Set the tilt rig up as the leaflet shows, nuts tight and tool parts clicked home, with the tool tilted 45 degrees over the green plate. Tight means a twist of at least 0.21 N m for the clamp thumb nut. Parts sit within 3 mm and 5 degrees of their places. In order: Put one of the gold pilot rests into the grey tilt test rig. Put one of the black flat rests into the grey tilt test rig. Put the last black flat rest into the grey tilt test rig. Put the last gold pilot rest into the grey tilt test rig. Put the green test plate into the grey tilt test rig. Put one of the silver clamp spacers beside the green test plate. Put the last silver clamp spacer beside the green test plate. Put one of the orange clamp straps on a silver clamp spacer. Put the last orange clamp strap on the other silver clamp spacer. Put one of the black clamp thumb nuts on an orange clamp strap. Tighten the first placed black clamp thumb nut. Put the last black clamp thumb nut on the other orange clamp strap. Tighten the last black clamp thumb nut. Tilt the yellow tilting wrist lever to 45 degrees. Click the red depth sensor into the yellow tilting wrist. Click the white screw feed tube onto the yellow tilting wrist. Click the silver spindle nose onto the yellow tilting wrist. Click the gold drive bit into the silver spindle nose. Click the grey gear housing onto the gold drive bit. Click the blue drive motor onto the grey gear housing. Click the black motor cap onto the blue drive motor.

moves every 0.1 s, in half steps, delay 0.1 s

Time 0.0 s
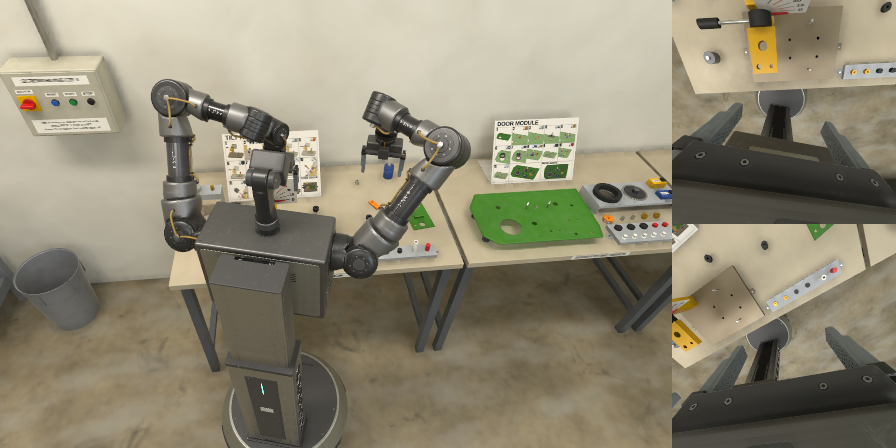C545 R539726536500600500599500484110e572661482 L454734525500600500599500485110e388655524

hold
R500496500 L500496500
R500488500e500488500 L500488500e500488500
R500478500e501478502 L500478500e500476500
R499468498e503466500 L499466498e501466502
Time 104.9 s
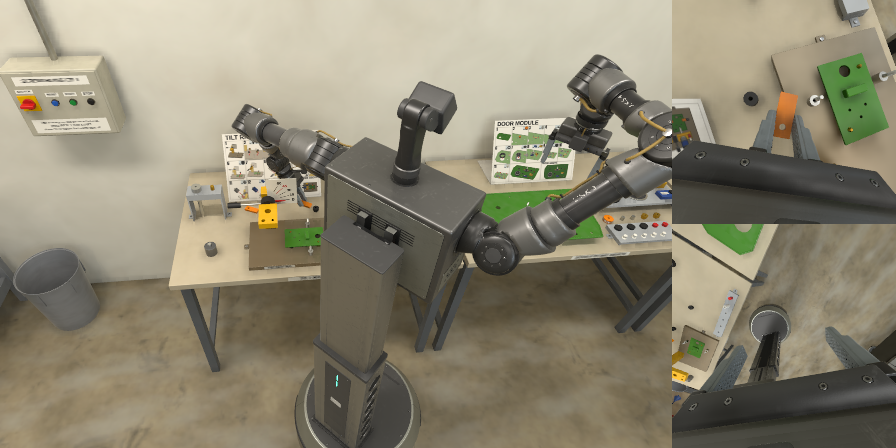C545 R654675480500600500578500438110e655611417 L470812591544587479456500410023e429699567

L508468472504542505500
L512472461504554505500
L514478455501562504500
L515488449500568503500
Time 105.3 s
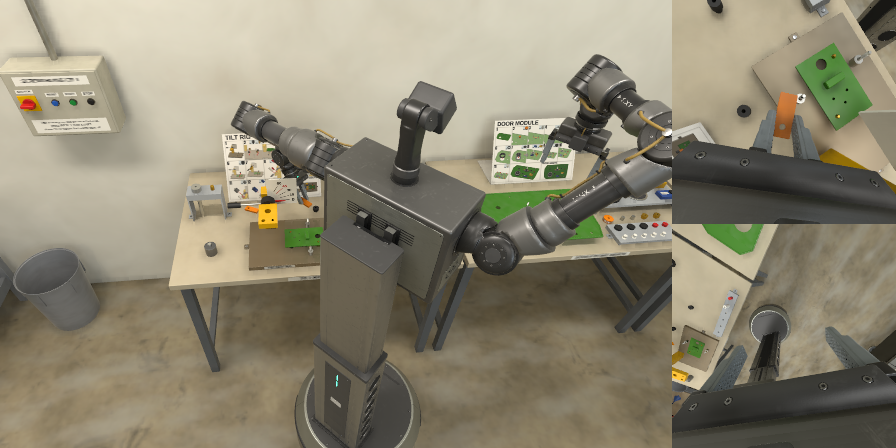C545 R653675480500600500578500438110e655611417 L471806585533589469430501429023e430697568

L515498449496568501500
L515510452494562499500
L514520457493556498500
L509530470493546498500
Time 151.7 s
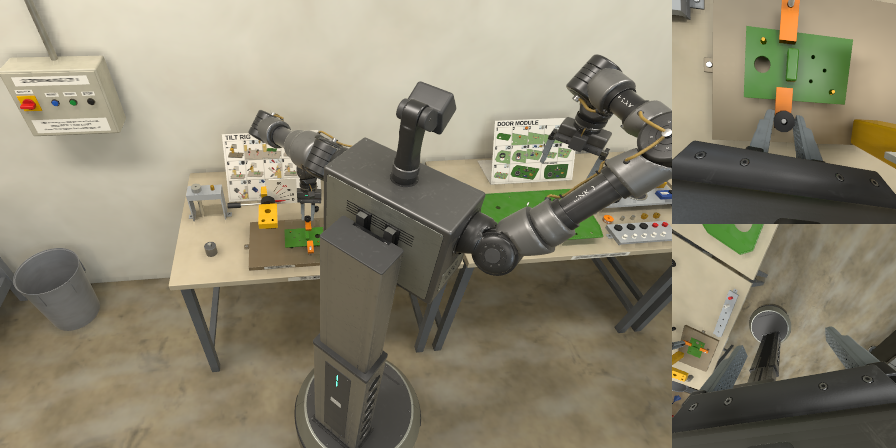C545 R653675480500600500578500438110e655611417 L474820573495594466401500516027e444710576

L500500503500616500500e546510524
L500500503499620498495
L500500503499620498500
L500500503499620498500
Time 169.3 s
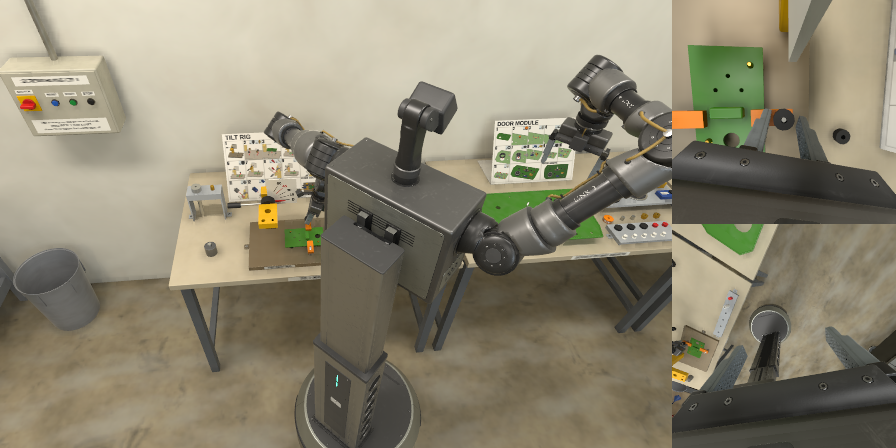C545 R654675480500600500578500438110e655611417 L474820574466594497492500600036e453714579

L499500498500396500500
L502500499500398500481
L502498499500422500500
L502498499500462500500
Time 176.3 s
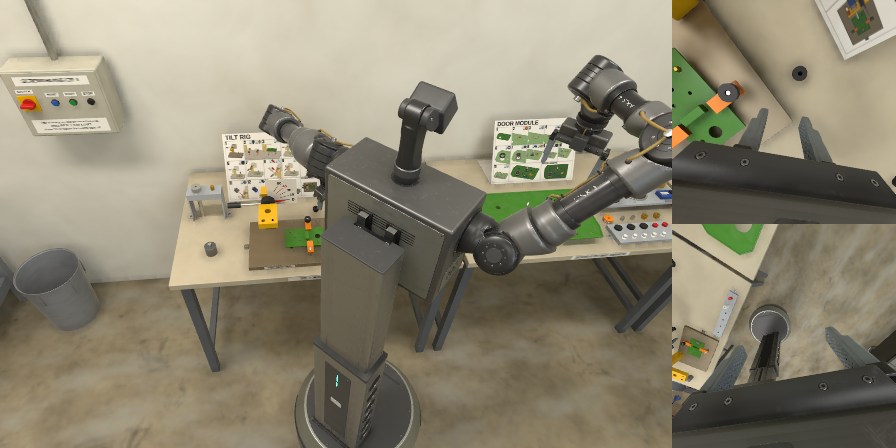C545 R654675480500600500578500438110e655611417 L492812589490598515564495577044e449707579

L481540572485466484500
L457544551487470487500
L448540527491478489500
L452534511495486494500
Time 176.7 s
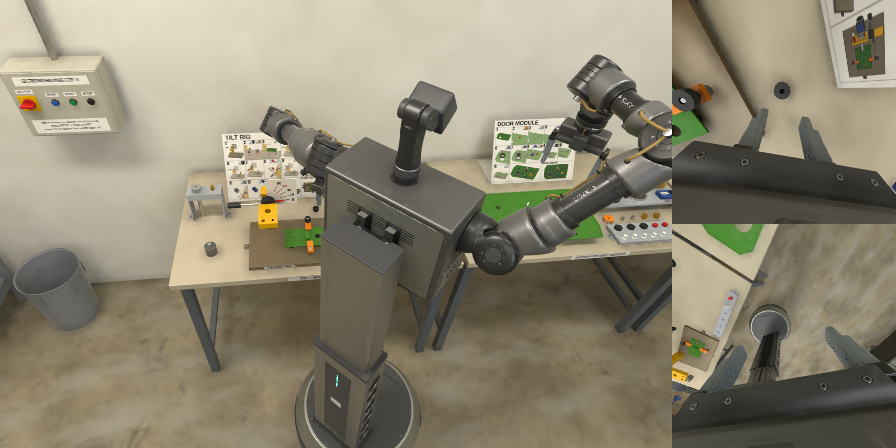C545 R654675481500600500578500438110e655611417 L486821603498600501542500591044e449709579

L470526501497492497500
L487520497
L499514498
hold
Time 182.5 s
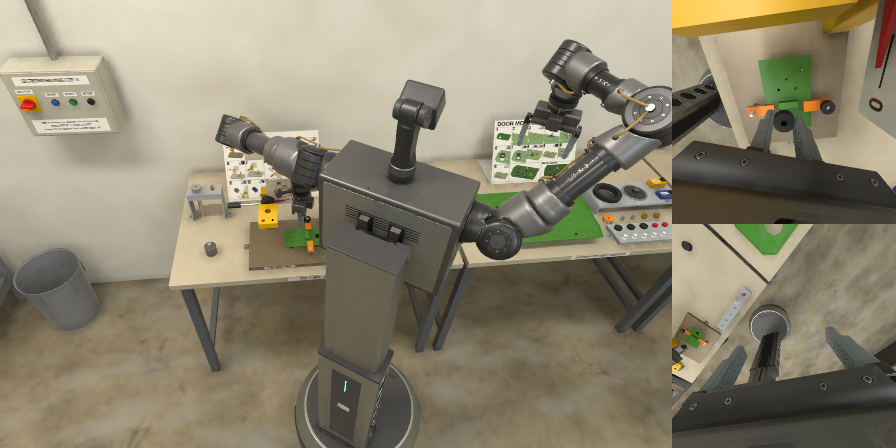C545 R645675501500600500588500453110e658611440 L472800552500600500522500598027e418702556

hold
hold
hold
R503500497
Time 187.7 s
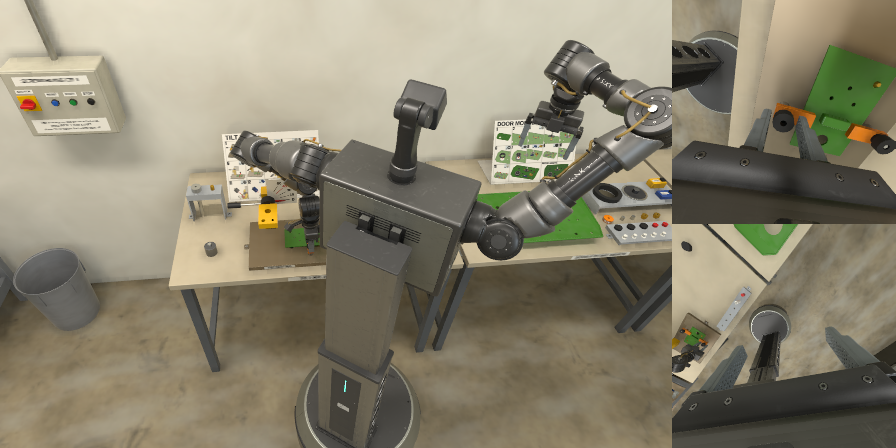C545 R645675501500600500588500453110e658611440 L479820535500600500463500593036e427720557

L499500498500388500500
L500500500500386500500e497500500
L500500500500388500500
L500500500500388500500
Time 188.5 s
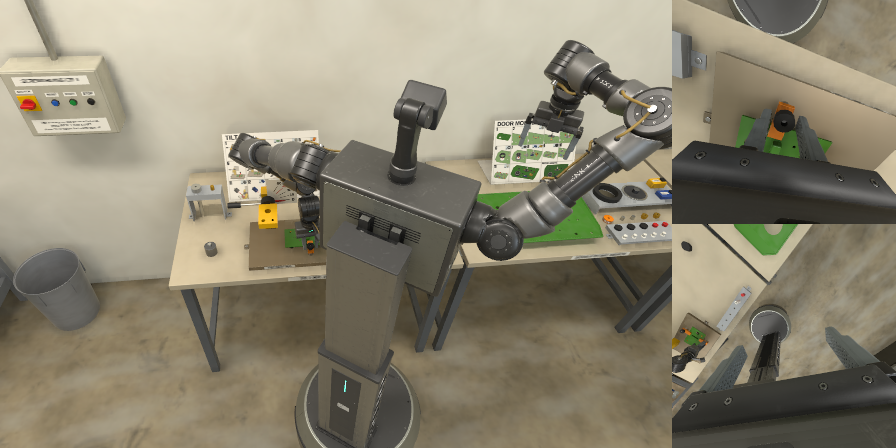C545 R645675501500600500588500453110e658611440 L479820535500600500409500458036e426721556

L500500500500388500500
L500500500500388500500
L500500500500388500500
L499500498500388500500
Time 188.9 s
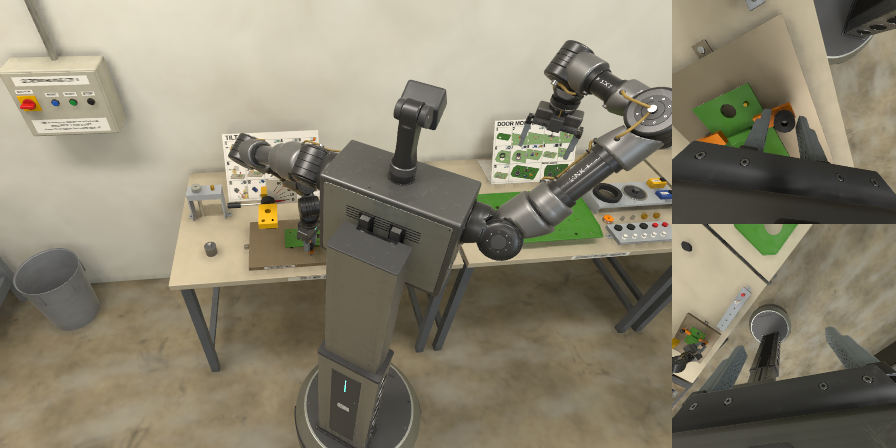C545 R645675501500600500588500453110e658611440 L479820535500600500459500409036e425721555

L500500500500388500500e503500503
L500500500500388500500
L502500499500388500500
L502500499500388500500
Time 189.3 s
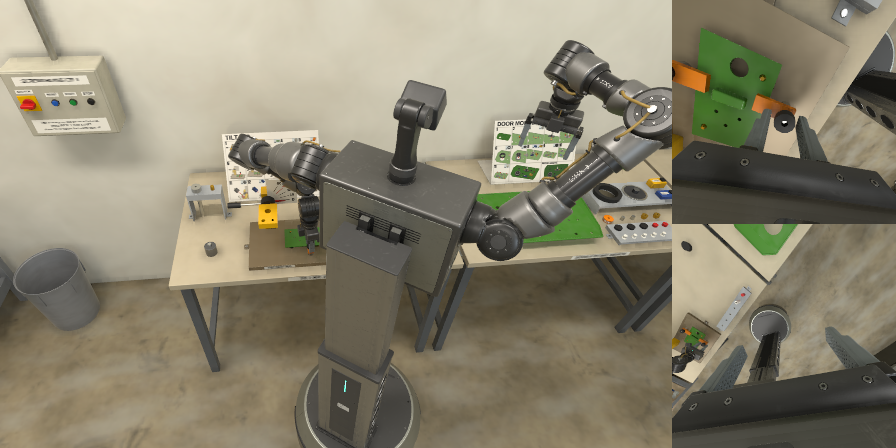C545 R645675501500600500588500453110e658611440 L479820535500600501547501412036e425722555

L500500500500386500500
L500500500499386498500
L500500500499388498500
L500500500500396500488e503498503
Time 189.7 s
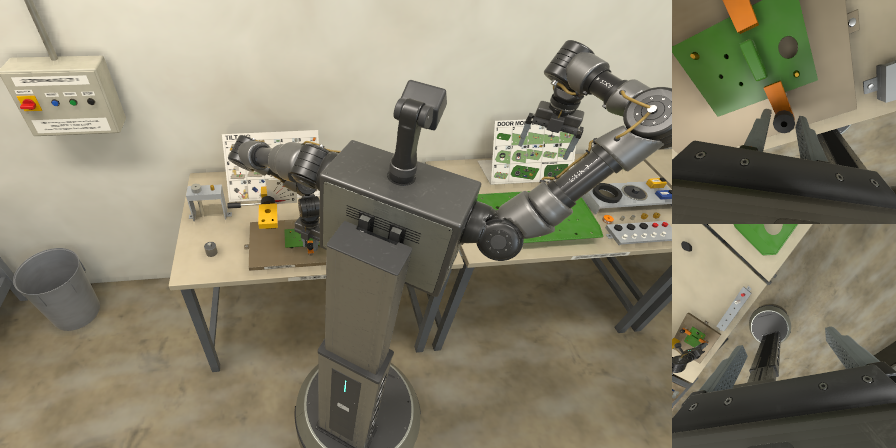C545 R645675501500600500588500453110e658611440 L479820535500600500593500464036e425723554

L500498500500440500500
L503498500500494500500
L500500500500552500500
L500500500500592500500
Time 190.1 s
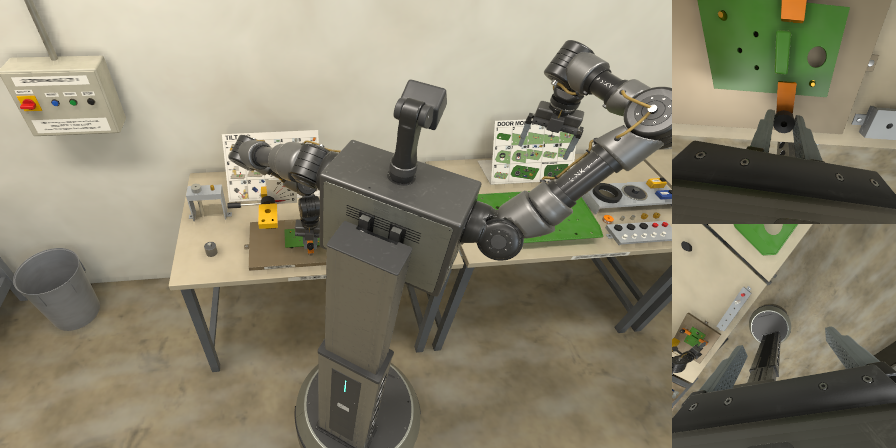C545 R645675501500600500588500453110e658611440 L479820535500600500600500493027e426722555

L500498500500610500496
L500498500500614500500
L500498500500614500500
L500498500500612500500e502494506
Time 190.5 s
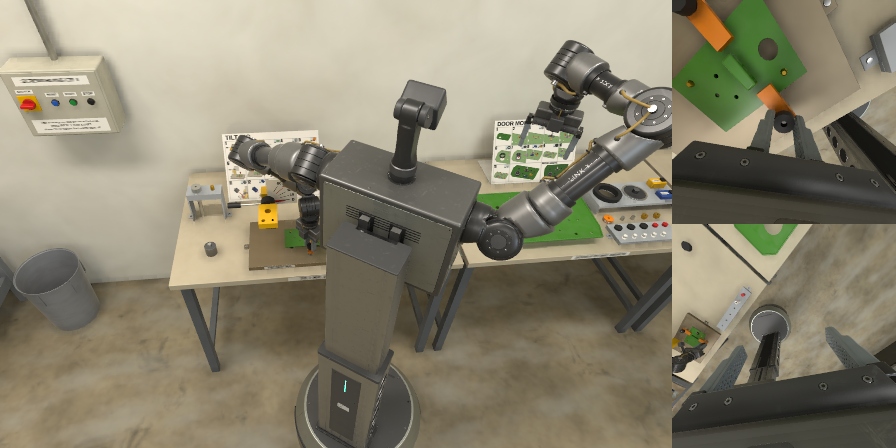C545 R645675501500600500588500453110e658611440 L479820535500600500558500419026e425722554

L500498500500614500500
L498498501500612500500
L498498501500612500500
L498498501500612500500
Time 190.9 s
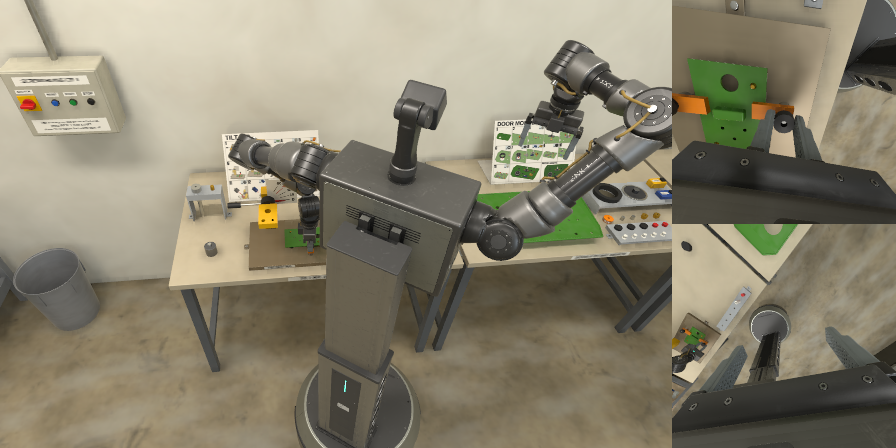C545 R645675501500600500588500453110e658611440 L479820535500600500491500400026e426722555

L498498501500614500500
L498498501500612500500e504494507
L498498501500612500500
L498498501502612499500
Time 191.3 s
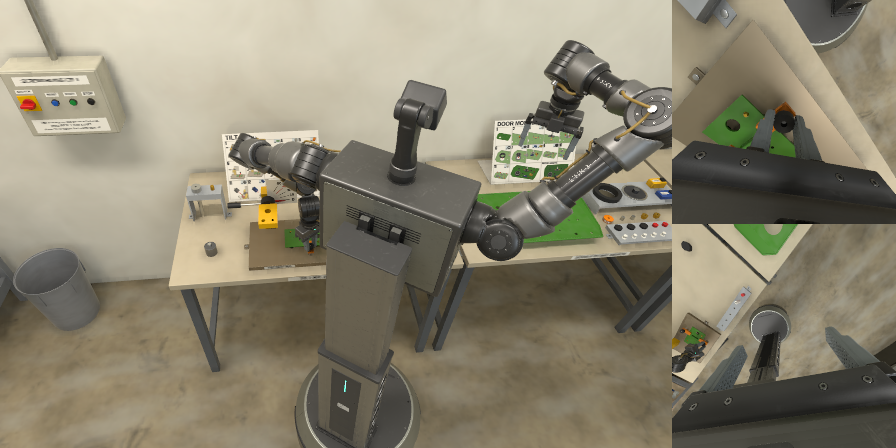C545 R645675501500600500588500453110e658611440 L479820535500600499415500447026e426721556

L500498503502614499500
L500498503500612500500
L500498503500612500500
L500498503502612499500e504494505
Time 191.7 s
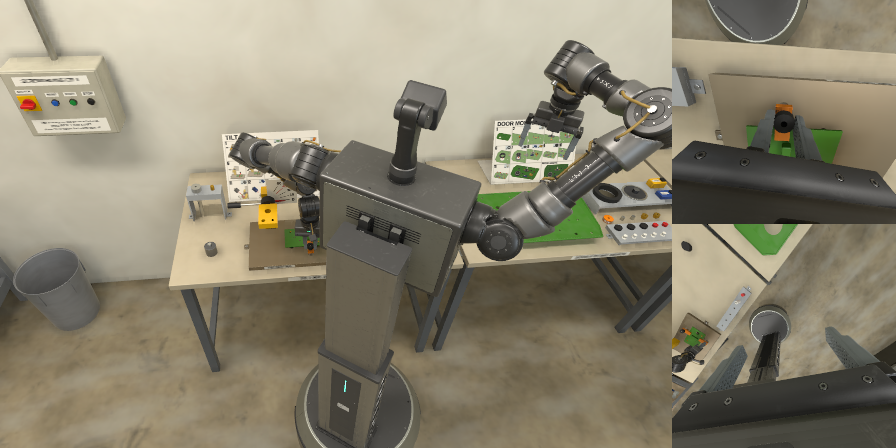C545 R645675501500600500588500453110e658611440 L479820535500600499401500515026e426721556

L500498503502614499500
L501498502500612500500
L501498502500612500500
L501498502502612499500
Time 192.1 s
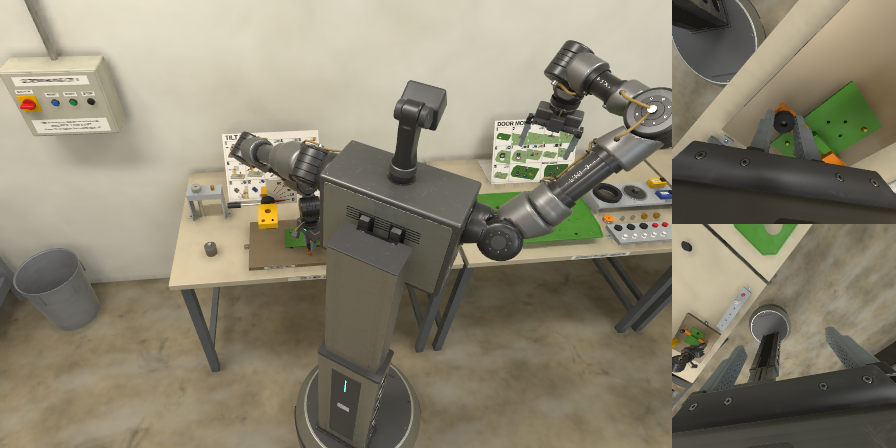C545 R645675501500600500588500453110e658611440 L479820535500600499452500588026e427721557

L501498502502612499500
L501498502500612500500e504496505
L501498502500614500500
L501498502500614500500
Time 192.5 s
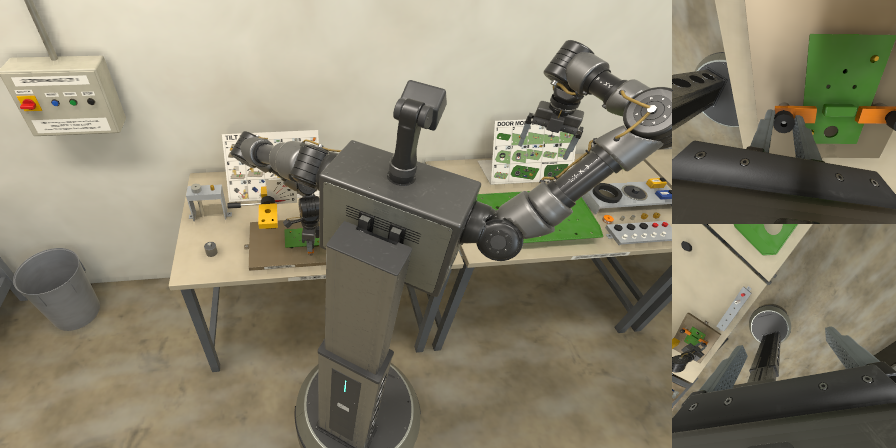C545 R645675501500600500588500453110e658611440 L479820535500600500530500596026e428720557

L500498500500614500500
L500498500500604500515e502494506
L500498500500560500509
L500498500500512500500
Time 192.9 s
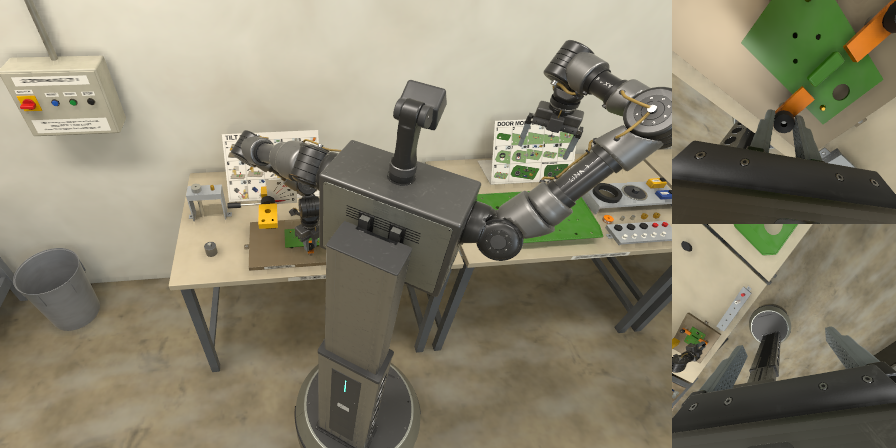C545 R645675501500600500588500453110e658611440 L479820535500600500583500556036e428720558

hold
L499500498500494500500
hold
hold
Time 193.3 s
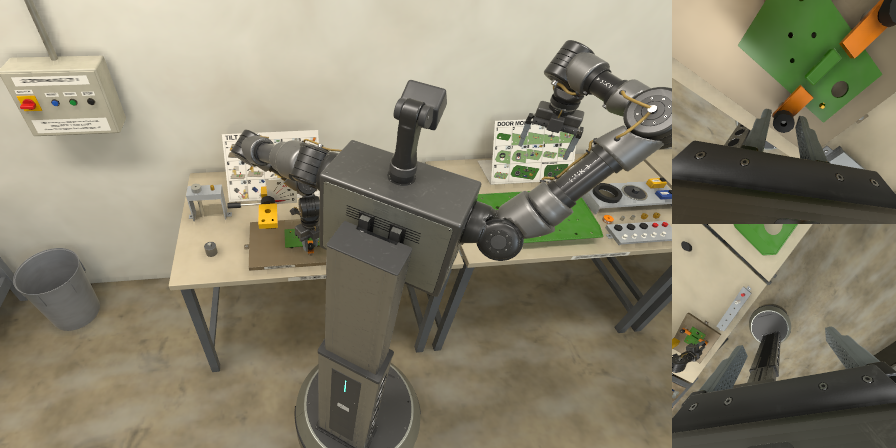C545 R645675501500600500588500453110e658611440 L479820535500600500581500559035e428720558

hold
L502500499
hold
L500500500
hold
L500500500500494500500
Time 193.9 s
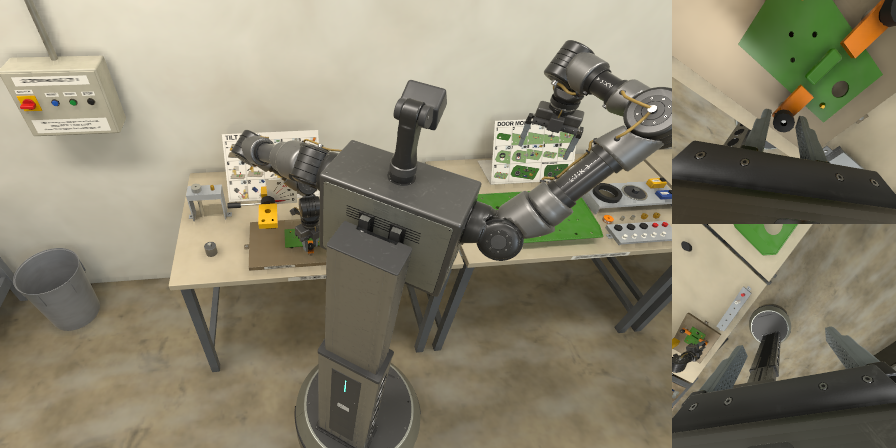C545 R645675501500600500588500453110e658611440 L479820535500600500581500559035e428720558

L500500500500456500500
L500500500500414500500
L500500500500392500500
L501500502500390500500
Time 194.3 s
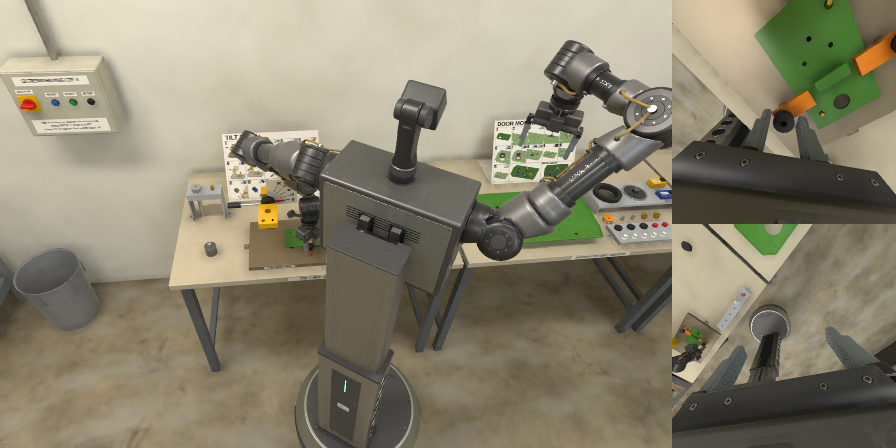C545 R645675501500600500588500453110e658611440 L479820535500600500559500581035e428720558

L500500500500388500500
L500500500500386500500e498498501
L500500500500388500500
L500498500500390500500
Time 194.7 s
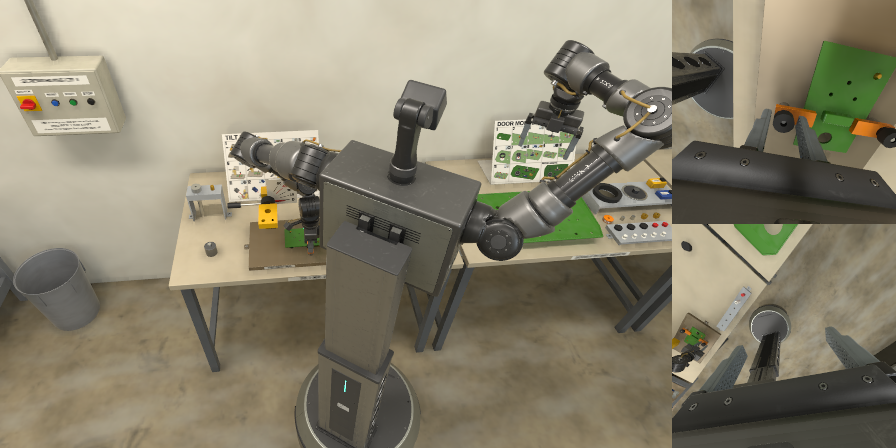C545 R645675501500600500588500453110e658611440 L479820535500600500472500596035e427720557

L500498500500388500500
L499500498500388500500
L500500500500386500500
L500500500500386500500e500498500
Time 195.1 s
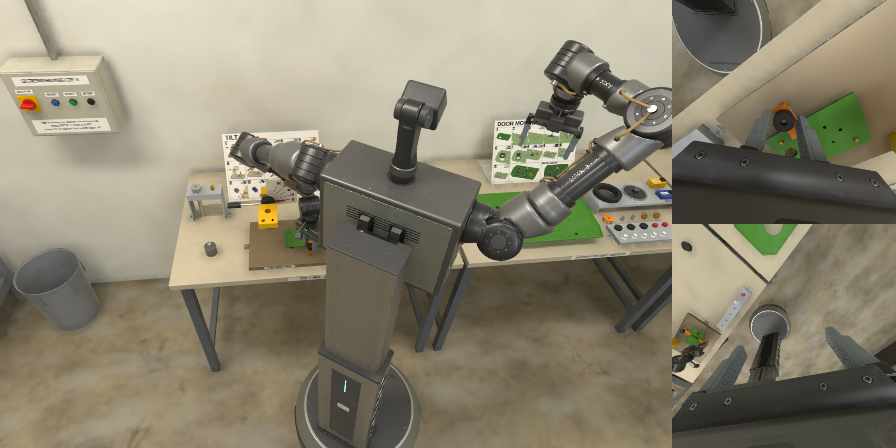C545 R645675501500600500588500453110e658611440 L479820535500600500417500555035e426721556

L500500500500388500500
L500500500500388500500
L499500498500388500500
L500500500500388500500
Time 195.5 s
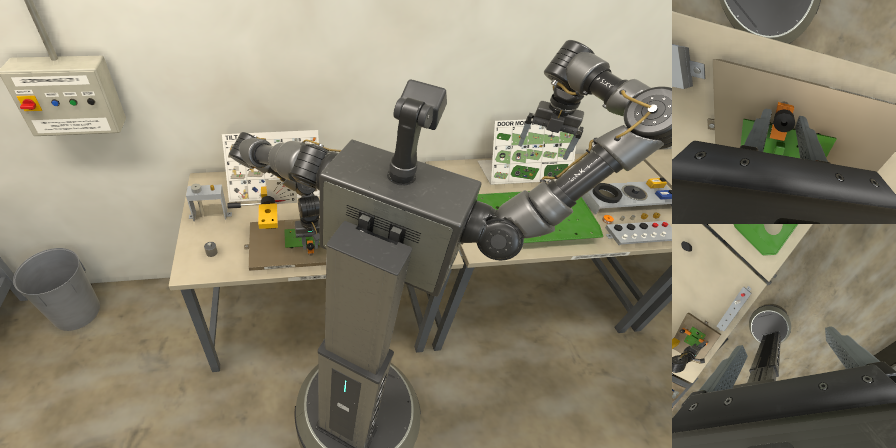C545 R645675501500600500588500453110e658611440 L479820535500600500405500468035e426721555

L500500500500386500500
L499500498500386500500e503500503
L500500500500386500500
L501500502500388500500
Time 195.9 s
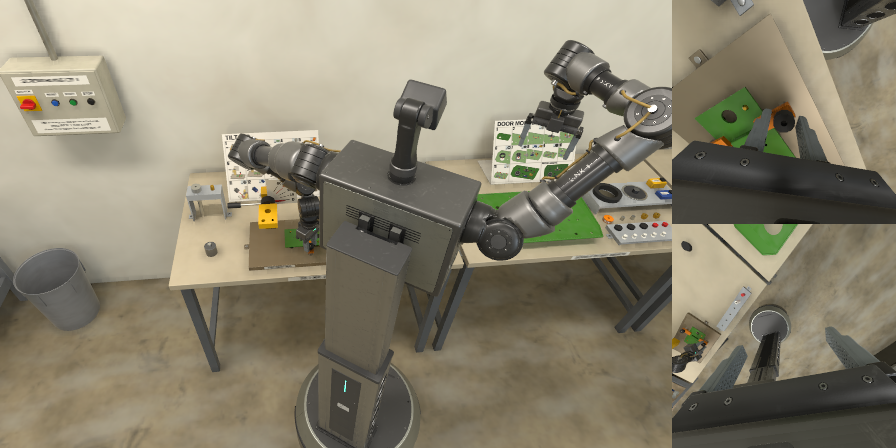C545 R645675501500600500588500453110e658611440 L479820535500600500450500413035e425721555

L500500500498388501500
L500500497500388500500
L502498499500386500500
L500498500500386500500
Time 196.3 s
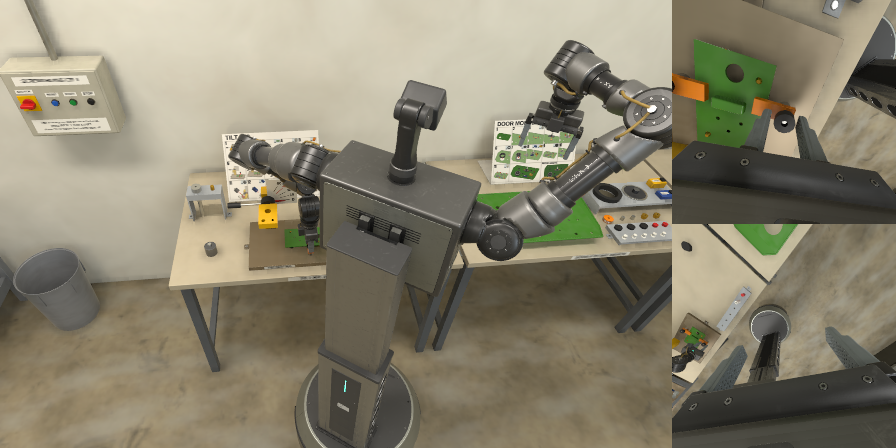C545 R645675501500600500588500453110e658611440 L479820535500600500528500404035e425722555

L500500500500386500500
L500502500500388500500e501500502
L500500500500388500500
L501498502500398500488
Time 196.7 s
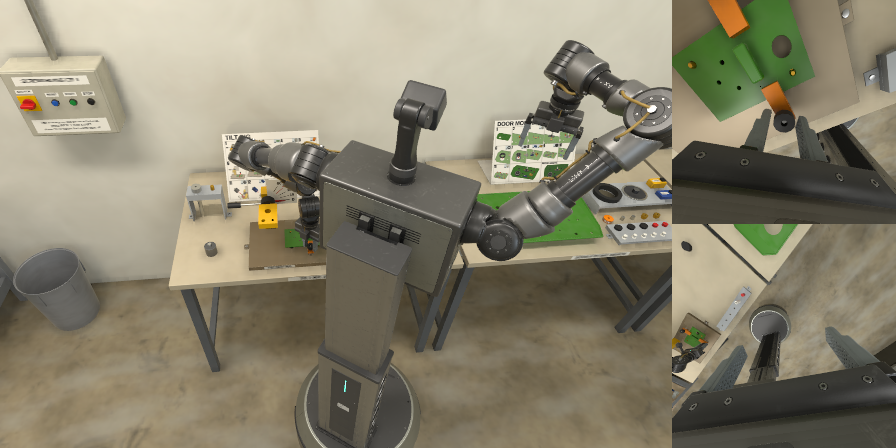C545 R645675501500600500588500453110e658611440 L479820535500600500593500464035e426723555

L502500499500442500500
L502500499500494500500
L500500500500550500500
L500500500500592500500
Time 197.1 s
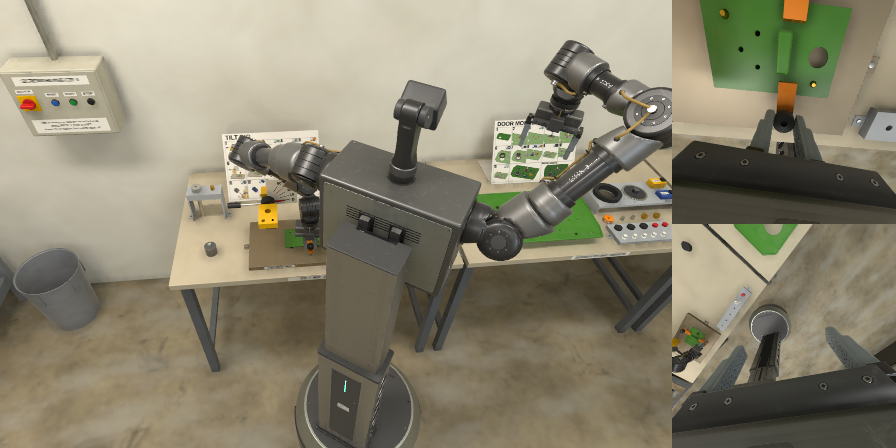C545 R645675501500600500588500453110e658611440 L479820535499600500600501492027e426723554

L500500500500610500500
L500500500500612500496e501494504
L500500500500612500500
L500500500500614500500
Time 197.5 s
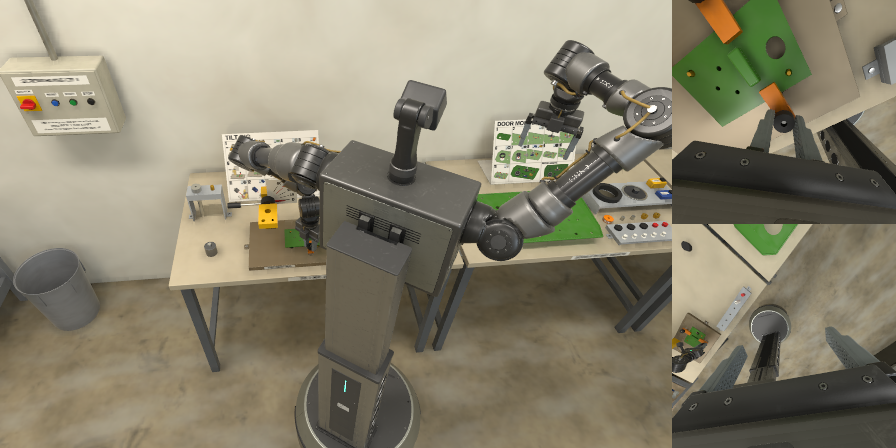C545 R645675501500600500588500453110e658611440 L479820535500600501566500425027e426722555

L500500500500612500500
L500500500500612500500
L498500501500612500500
L498500501500614500500e504494505
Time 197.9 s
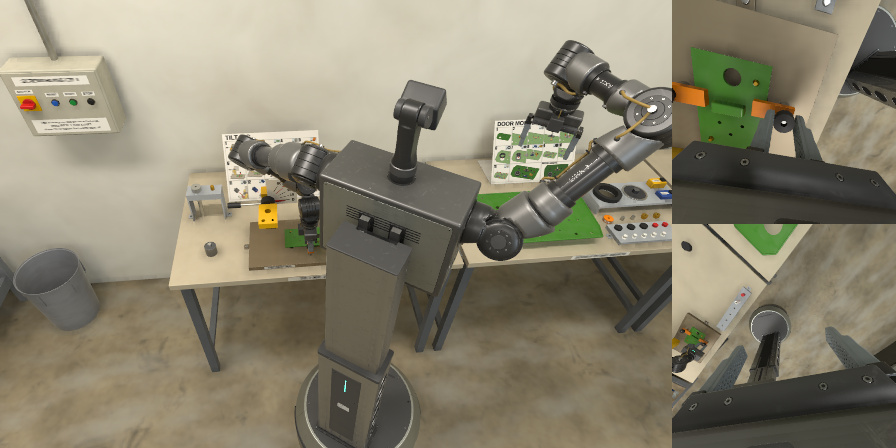C545 R645675501500600500588500453110e658611440 L479820535500600500501500400027e425722555

L498500501500614500500
L498500501500614500500
L498500501500612500500
L498500501501614502500
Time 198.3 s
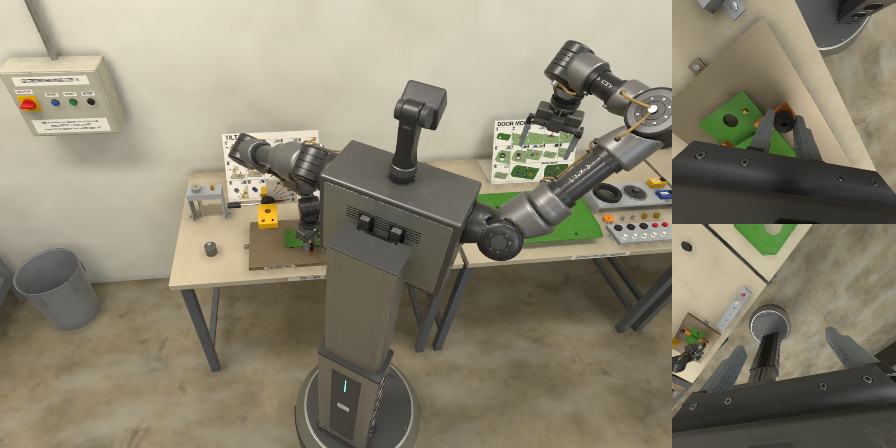C545 R645675501500600500588500453110e658611440 L479820535501600500421500439027e426721555

L498500501501612502500e505496509
L500500503500610500500
L500500503500612500500
L500500503500612500500
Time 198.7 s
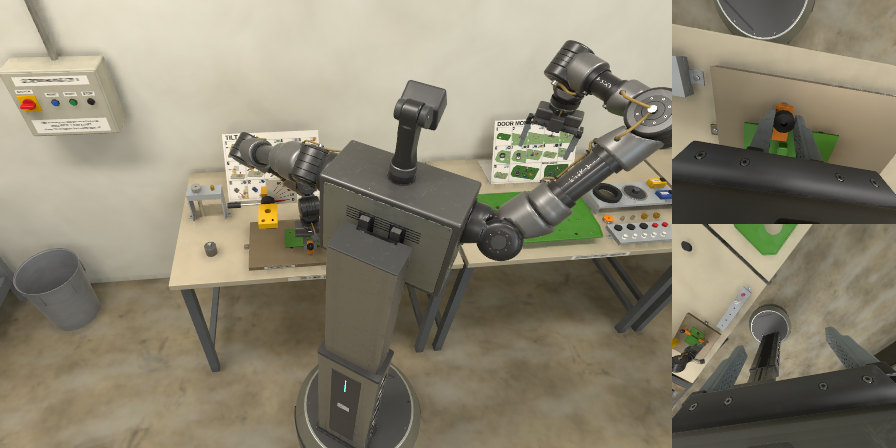C545 R645675501500600500588500453110e658611440 L479820535500600499401500514027e426721556

L501500502502612499500
L501500502502612499500
L501500502500612500500
L501500502500614500500e506496508
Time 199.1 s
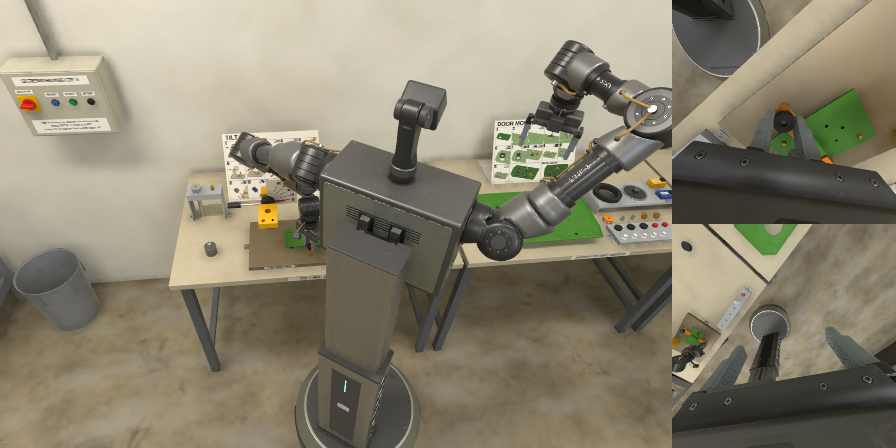C545 R645675501500600500588500453110e658611440 L479820535500600500434500575027e426721556

L501500502500614500500
L501500502500612500500
L501500502502612499500
L501500502500612500500
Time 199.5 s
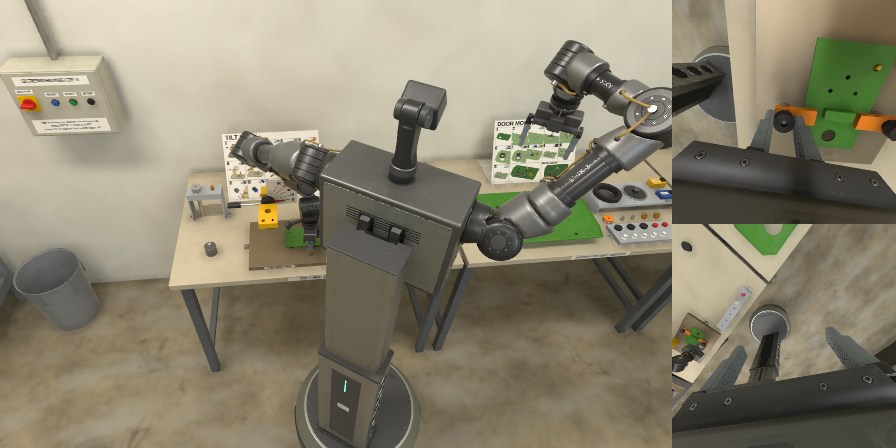C545 R645675501500600500588500453110e658611440 L479821535499600500511501599027e428720558

L500500500500614500500
L500500500500604500515e502496506
L500500500500560500509
L500500500500512500500
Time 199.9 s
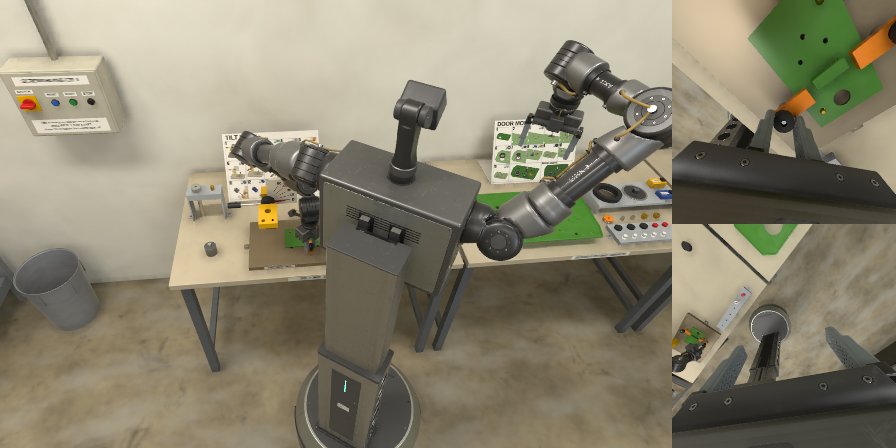C545 R645675501500600500588500453110e658611440 L479821535499600500582501558027e428720558

hold
hold
hold
hold
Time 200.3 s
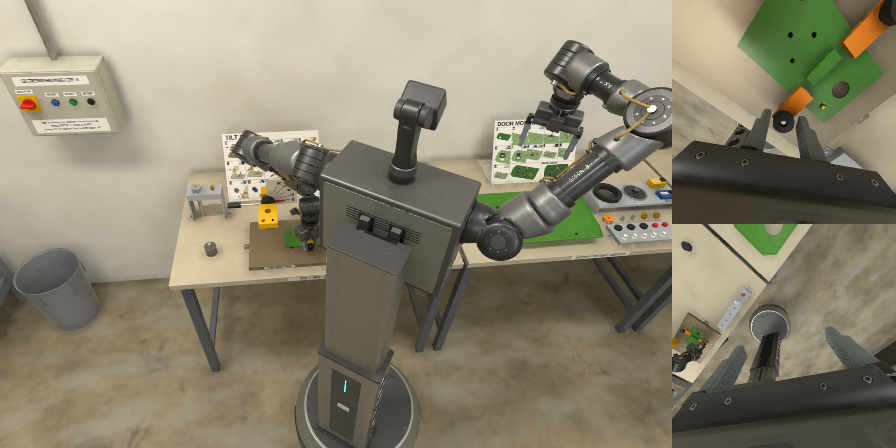C545 R645675501500600500588500453110e658611440 L479821535500600500581500558036e428720558

L500500500500454500500
L500500500500408500500
L500500500500390500500
L501498502500388500500
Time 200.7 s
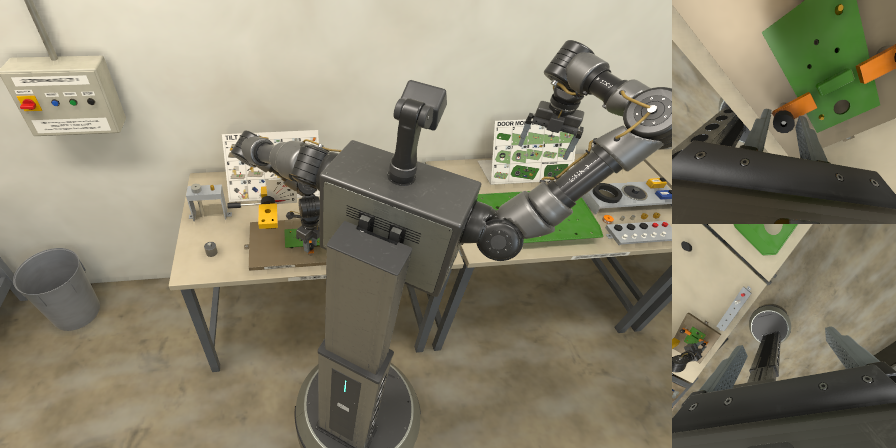C545 R645675501500600500588500453110e658611440 L479821535499600500551500586036e428720558

L500500500500386500500e500498500
L500500500500386500500
L500500500500388500500
L500500500500388500500
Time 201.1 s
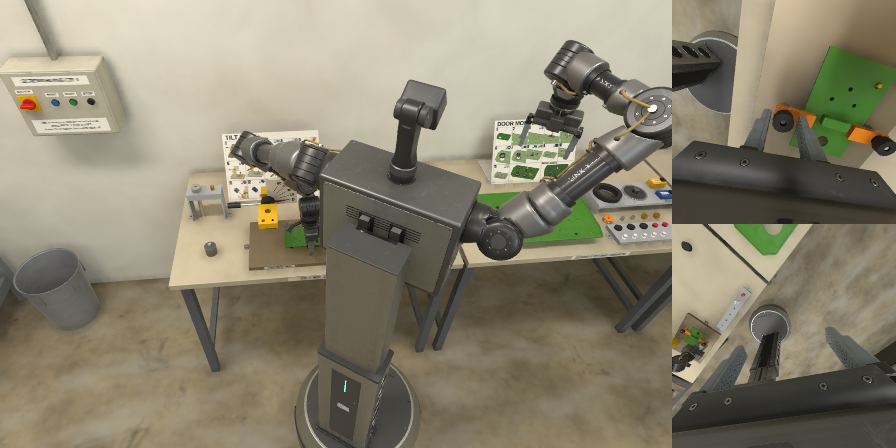C545 R645675501500600500588500453110e658611440 L479821535500600499463501593036e427720557

L500500500500388500500
L500500500500388500500
L500500500500388500500e500500500
L499500498500386500500
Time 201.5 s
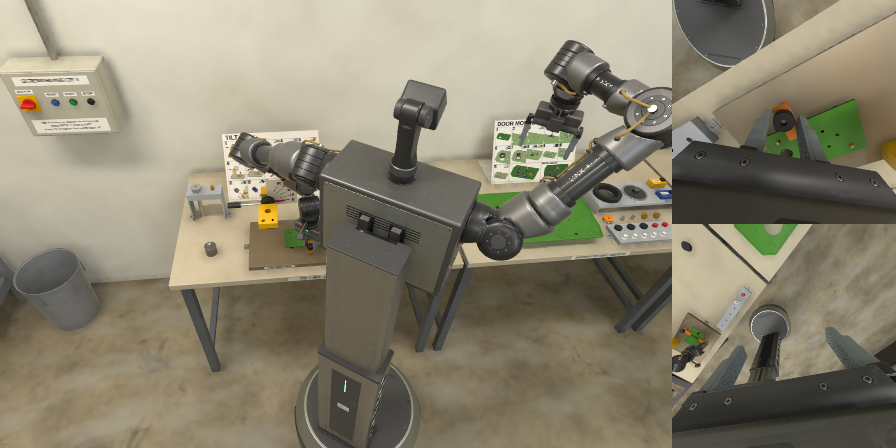C545 R645675501500600500588500453110e658611440 L479821535500600499407501537036e426721556

L500498500500388500500
L500498500500388500500
L500500500500386500500
L499500498500388500500
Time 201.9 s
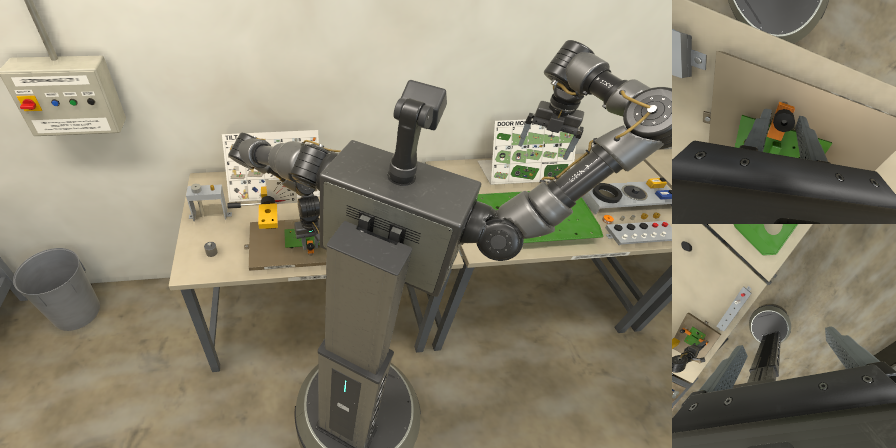C545 R645675501500600500588500453110e658611440 L479820535501600500409501458036e425721555

L499500498498386501500e504500502
L500500500500388500500
L501500502500388500500
L499500498500386500500
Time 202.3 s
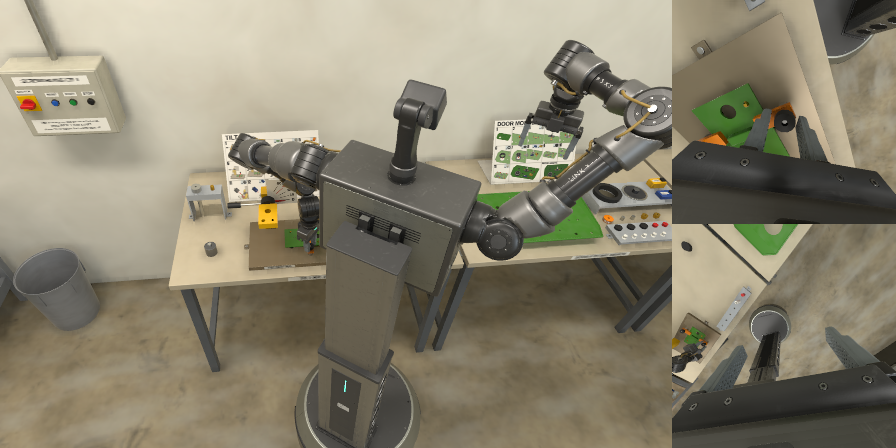C545 R645675501500600500588500453110e658611440 L479821535501600500459500409036e425721555

L500500500500388500500
L500500497500388500500
L502500499500388500500e505502503
L503500500500388500500
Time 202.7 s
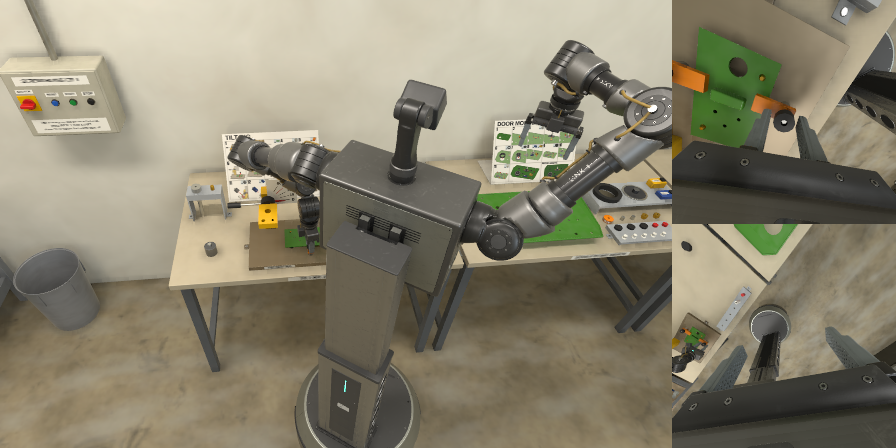C545 R645675501500600500588500453110e658611440 L479821535500600501547501412036e425722554

L501500502500388500500
L499500498497388500500
L500500500499388498500
L500500500500396500488
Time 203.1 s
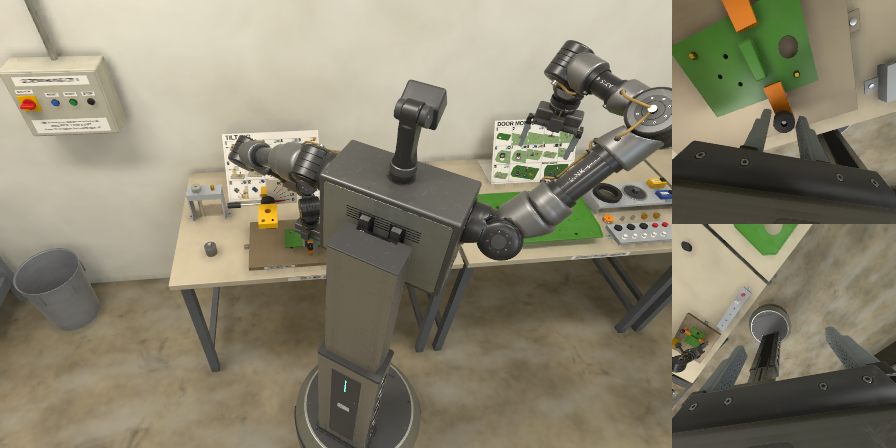C545 R645675501500600500588500453110e658611440 L479821535500600500597500474036e425723554

L500500500500442500500
L502500499500494500500
L500498500500552500500e504494507
L500500500500592500500
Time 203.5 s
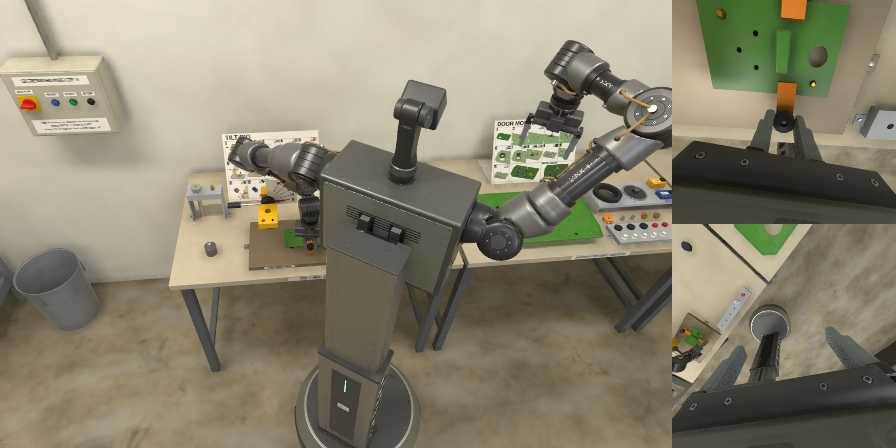C545 R645675501500600500588500453110e658611440 L479821535500600500599500485027e425723554

L500500500500610500495
L500500500500612500500
L500500500500614500500
L500500500500612500500
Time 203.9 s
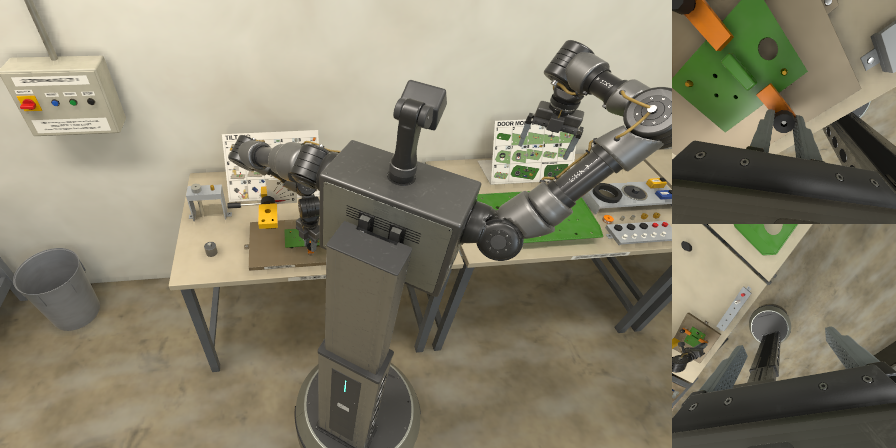C545 R645675501500600500588500453110e658611440 L479821535500600500566500425027e425722554

L500500500500612500500e499494506
L500498500500614500500
L500498500500614500500
L498500501500612500500
